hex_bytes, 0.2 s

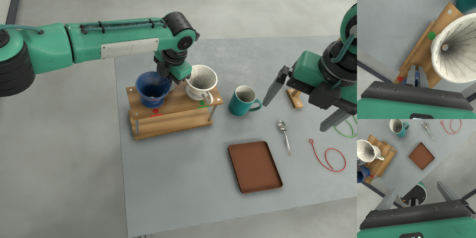R 284 385 264, 0 100 0, 91 0 -42, 110. L 48 617 491, 0 100 1, 65 1 -76, 8. Camera 786, 11 85 51, 99 -12 0

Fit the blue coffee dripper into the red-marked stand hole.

8008008008008008000008047FE804800800800FFF
